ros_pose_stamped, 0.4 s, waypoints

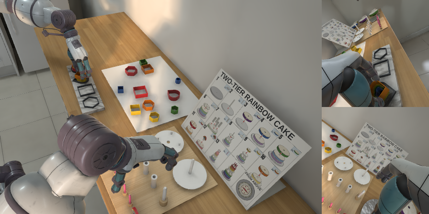R 518 -584 1127, 0 0 -100, 100 0 0, 119, tips 21 -14 152, 30 130 154, 6 130 155. L 604 154 922, 0 -2 -100, -18 98 -2, 41, tips 21 -26 153, 34 -88 154, 9 -88 154. Base. Camera 339 -887 1711, 42 58 -70, 84 -54 6
right_pose: {position: {x: 0.5181, y: -0.5838, z: 1.1272}, orientation: {x: 0.707, y: 0.707, z: 0.000, w: 0.000}}
right_gripper: {position: 0.1190}
right_thumb: {thumb_x: 0.0213, thumb_y: -0.0136, thumb_z: 0.1519}
right_index: {index_x: 0.0299, index_y: 0.1296, index_z: 0.1536}
right_middle: {middle_x: 0.0058, middle_y: 0.1303, middle_z: 0.1545}
left_pose: {position: {x: 0.6042, y: 0.1542, z: 0.9215}, orientation: {x: 0.089, y: -0.996, z: 0.012, w: 0.001}}
left_gripper: {position: 0.0414}
left_thumb: {thumb_x: 0.0213, thumb_y: -0.0263, thumb_z: 0.1531}
left_index: {index_x: 0.0335, index_y: -0.0882, index_z: 0.1543}
left_middle: {middle_x: 0.0086, middle_y: -0.0882, middle_z: 0.1543}
base: {forward: 0.0000, left: 0.0000, turn_left: 0.000}

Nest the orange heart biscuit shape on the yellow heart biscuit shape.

right_pose: {position: {x: 0.5179, y: -0.5838, z: 1.1272}, orientation: {x: 0.707, y: 0.707, z: 0.000, w: 0.001}}
right_thumb: {thumb_x: 0.0212, thumb_y: -0.0135, thumb_z: 0.1519}
right_index: {index_x: 0.0300, index_y: 0.1295, index_z: 0.1536}
left_pose: {position: {x: 0.6038, y: 0.1551, z: 0.9116}, orientation: {x: 0.076, y: -0.997, z: 0.012, w: 0.001}}
left_gripper: {position: 0.0265}
left_thumb: {thumb_x: 0.0214, thumb_y: -0.0363, thumb_z: 0.1512}
left_index: {index_x: 0.0329, index_y: -0.0839, index_z: 0.1542}
left_middle: {middle_x: 0.0088, middle_y: -0.0844, middle_z: 0.1532}
base: {forward: -0.0001, left: 0.0000, turn_left: 0.000}
